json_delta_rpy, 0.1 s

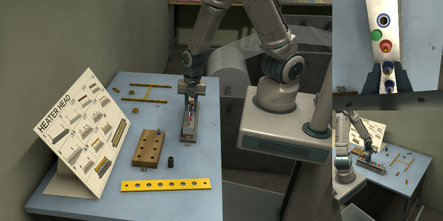R 381 47 84, 0 -1 -100, -98 -18 0, 22. Base. Camera 162 1023 702, 27 -80 -54, -95 -32 -1

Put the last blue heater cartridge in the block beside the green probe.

{"arm": {"position": {"x": 0.0, "y": 0.0, "z": 9.0}}}
